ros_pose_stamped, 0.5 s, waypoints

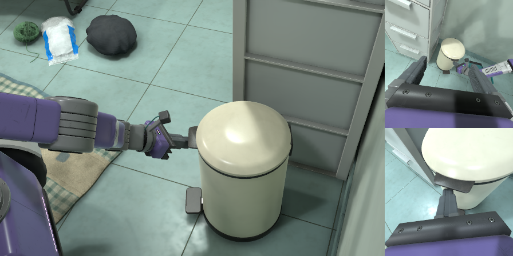R 553 -16 330, 79 4 -61, 5 -100 0, 0. L 445 246 744, 62 -54 -57, -58 -80 14, 94. Camera 311 -778 1322, 21 61 -76, 92 -40 -6
right_pose: {position: {x: 0.5534, y: -0.0158, z: 0.3304}, orientation: {x: -0.897, y: -0.025, z: -0.442, w: 0.012}}
right_gripper: {position: 0.0000}
left_pose: {position: {x: 0.4447, y: 0.2465, z: 0.7439}, orientation: {x: 0.852, y: -0.242, z: 0.420, w: 0.200}}
left_gripper: {position: 0.0940}

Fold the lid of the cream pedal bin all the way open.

right_pose: {position: {x: 0.5547, y: -0.0154, z: 0.3765}, orientation: {x: -0.897, y: -0.021, z: -0.441, w: 0.011}}
right_gripper: {position: 0.0003}
left_pose: {position: {x: 0.4447, y: 0.2465, z: 0.7439}, orientation: {x: 0.851, y: -0.242, z: 0.420, w: 0.200}}
